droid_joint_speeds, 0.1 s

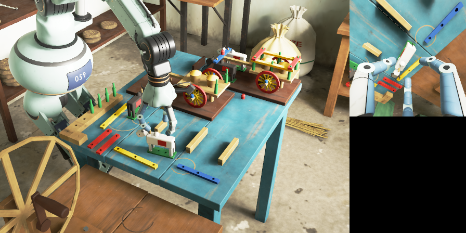R joints 23 49 56 5 66 56, 585 -256 113, 1 0 -100, 16 -99 0, 58, tips 0 -37 147, 32 19 147, -32 19 147. Torso joints 224. Base. Camera 1123 -1082 849, -41 70 -58, 86 51 -1

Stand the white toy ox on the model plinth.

[0.00, 0.06, 0.11, 0.01, -0.17, -0.01, 0.59, 0.000, 0.000, 0.000, 0.000, 0.000, 0.000, 0.000, 0.000, 0.000, 0.000, 0.000, 0.000, 0.00]
